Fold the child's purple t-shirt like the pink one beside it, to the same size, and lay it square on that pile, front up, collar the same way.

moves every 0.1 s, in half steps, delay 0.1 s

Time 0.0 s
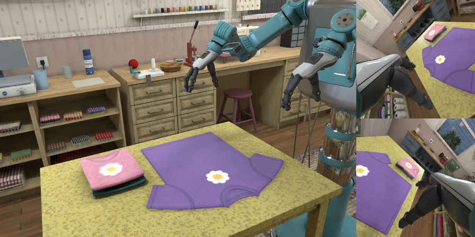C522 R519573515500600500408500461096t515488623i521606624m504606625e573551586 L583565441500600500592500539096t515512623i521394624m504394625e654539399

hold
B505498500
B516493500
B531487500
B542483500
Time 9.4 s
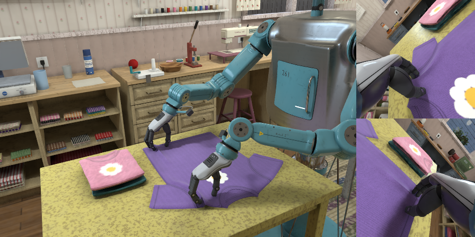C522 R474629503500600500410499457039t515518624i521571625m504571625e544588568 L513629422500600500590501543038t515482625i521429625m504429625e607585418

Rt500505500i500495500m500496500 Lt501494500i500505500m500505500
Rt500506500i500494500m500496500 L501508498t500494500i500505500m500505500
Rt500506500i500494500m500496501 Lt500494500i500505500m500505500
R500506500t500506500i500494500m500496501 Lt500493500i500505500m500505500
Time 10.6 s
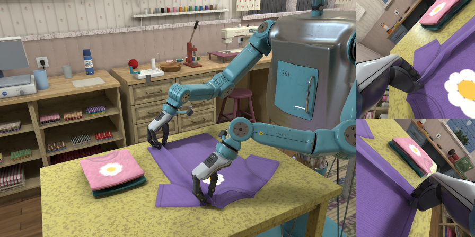C522 R474628503500600499410499457003t515534625i521551626m504553625e544588568 L513628422499600500590501543005t515467625i521447626m504447626e607585418

Rm500495500 Lt501491497i500506498m500503498
Rt501509498i499495499m500498499 Lt502479493i499512495m500506496
R502508501t502521493i498489495m500496497 Lt504468487i498518492m501510495
Rt503531487i498482491m500493495 L501508498t504465484i497520490m501511494
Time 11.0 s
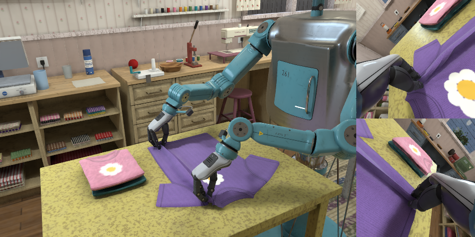C522 R474628503500600499410499457000t515535625i521550626m504549625e544588568 L513628422500600500590500543000t515466625i522451625m504449625e607585418

Rt504533485i498480490m501491495
hold
L501510498
hold
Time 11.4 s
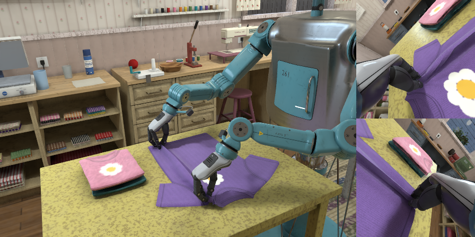C522 R474629503500600499410499457000t515536625i521549625m506550625e544588568 L513629422500600500590500543000t515465625i521450625m504450625e607585418

R500508500
hold
R500510500
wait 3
R500508500
hold
hold
L501508498
hold
hold
R500510500 L501510498
hold
hold
R500508500
hold
hold
R500502500 L502504497
R502494501 L502496497
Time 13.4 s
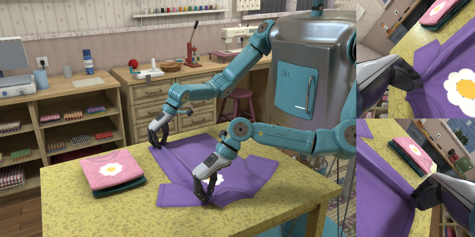C522 R474629503500600500410499457000t515536625i521549625m506550625e544588568 L513628422500600500590500543000t515465625i521450625m504450625e607585418

R500484500 L502484497
R499472502 L501472498
R499466502 L501466498
R499466502 L500466500
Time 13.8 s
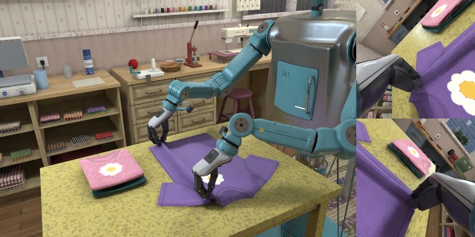C522 R474623503500600500410500457000t515536625i521549625m506550625e543587568 L513623422500600500590500543000t515465625i521450625m504450625e607584417

R500466500 L498466499502498501500
R500464500500500503500 L498464499500498503500
R500464500499500504500 L500464500498500503500
R498466499 L500466500498500503500
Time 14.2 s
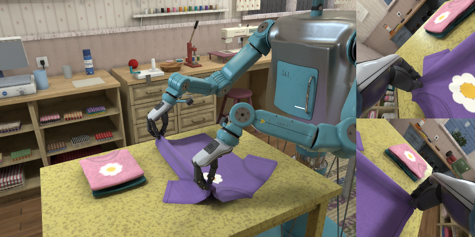C522 R474616503498600500410498457000t515536625i521549625m506550625e542586568 L513617422499600500590501544000t515465625i521450625m504450625e606583416

R498468499498500503500 L498468499498500503500
R498470499 L497470498
R498476499499500502500 L498476499499500502500
R498482499 L500484500500500503500
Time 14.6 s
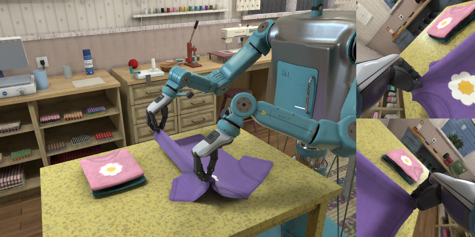C522 R474610503496600498410496457000t515536625i521549625m506550625e541585569 L513610421496600498590504544000t515465625i521450626m504450625e605581414

L500492500
R500498500
hold
hold
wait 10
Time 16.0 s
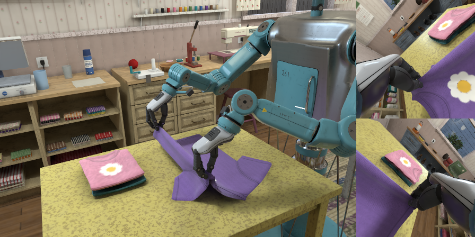C522 R474608503496600498410496457000t515536625i521549625m506550625e540584568 L513608421495600498590505544000t515465625i521450625m504450625e605581414

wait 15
R500498500 L500498500
R499494502500500503500 L498494499
R497488500499500504500 L498488499499500502500
R498482499498500503500 L498480499498500503500
R498472499498500503500 L497472498496500505500
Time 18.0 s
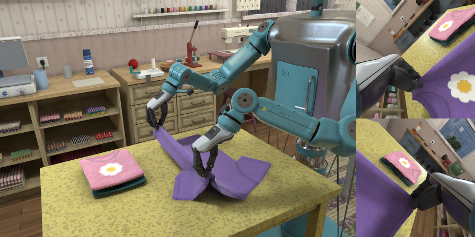C522 R473606503494600498410494457000t515536625i521549625m506550625e540584568 L513606421495600498590506544000t515465625i521450625m504450625e605581414

R496466499498500506500 L497466498498500506500
R494462498498500506500 L494462498498500506500
R492456497497500508500 L492456497495500506500
R492452497497500508500 L491452498495502506500
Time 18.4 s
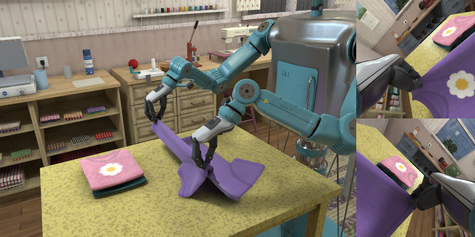C522 R472597502489599495410488457000t515536625i521549625m506550625e538582568 L511597421490599495589511543000t515465625i521450626m504450625e603578413

R492450497497500508500 L490450497497502508500e490480490
R491448496496498509500 L491450496497500508500e490480490
R489450494496498509500 L489448494496500509500e488480493
R488450496496500509500 L488450496496500509500
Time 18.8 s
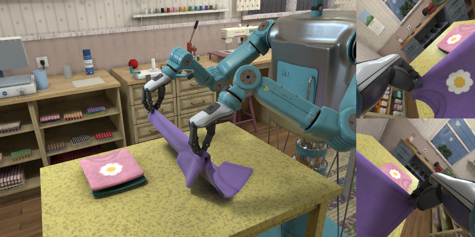C522 R470588501484598493411482457000t515536625i521549625m506550625e536580568 L509588420485599493589517543000t515464625i521450626m504450625e602575411

R488448493496500509500 L486450495496500509500
R488450493496500509500 L486450495496500509500
R485450494496500509500 L486450495496500509500
R485450494496500509500 L485450494496500509500
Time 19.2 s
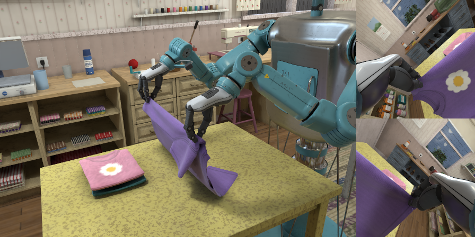C522 R467575499477597489413474458000t515536625i521550625m506550625e533575565 L505575418477597489587526542000t515464625i521450626m504450625e598570411

R483450492496500509500 L483450492497500508500
R483450492496500509500 L482450491497500508500
R482452491497500508500 L480450493496500509500
R480452490496500509500 L479452492496500509500
